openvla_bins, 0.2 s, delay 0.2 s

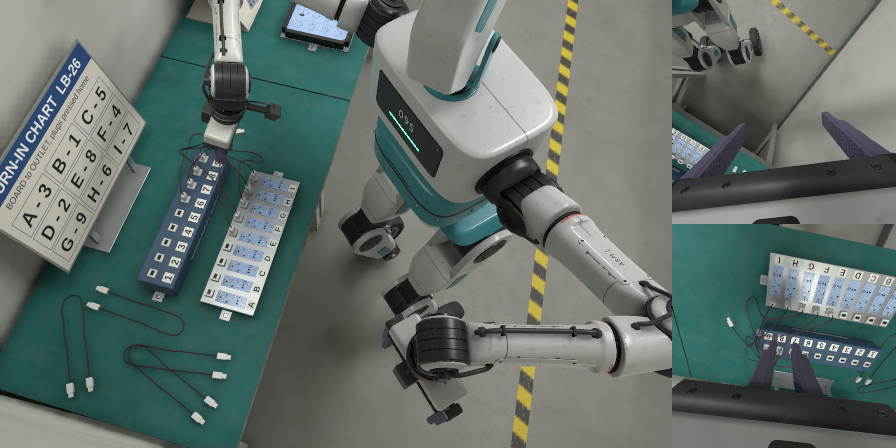R -240 -154 1164, -22 35 91, -24 89 -40, 25. L 125 257 902, -2 42 91, 50 79 -36, 128. Base. Camera 1183, 2 -42 -91

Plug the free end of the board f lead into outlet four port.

115 95 149 120 159 113 51 128 128 128 128 128 128 255 128 128 128
